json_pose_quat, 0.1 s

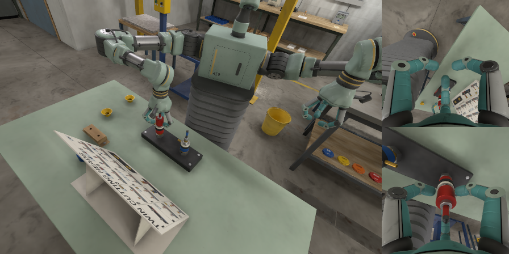R 395 -212 119, 0 0 -100, -40 -92 0, 42, tips 0 -29 132, 25 14 132, -24 14 132. L 344 349 315, 0 -1 -100, 76 65 -1, 29, tips 0 22 133, 19 -11 132, -20 -11 132. Base. Camera 924 16 685, -70 -11 -71, -29 95 13
{"right": {"position": [0.395, -0.212, 0.119], "rotation": [0.001, 0.979, -0.205, 0.000], "gripper": 0.042, "thumb": [0.000, -0.029, 0.132], "index": [0.025, 0.014, 0.132], "middle": [-0.024, 0.014, 0.132]}, "left": {"position": [0.344, 0.349, 0.315], "rotation": [0.000, 0.419, 0.908, -0.003], "gripper": 0.029, "thumb": [0.000, 0.022, 0.133], "index": [0.019, -0.011, 0.132], "middle": [-0.020, -0.011, 0.132]}, "base": [0.000, 0.000, 0.000]}

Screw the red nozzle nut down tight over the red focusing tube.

{"right": {"position": [0.395, -0.213, 0.119], "rotation": [0.001, 0.997, 0.077, 0.000], "gripper": 0.041}}
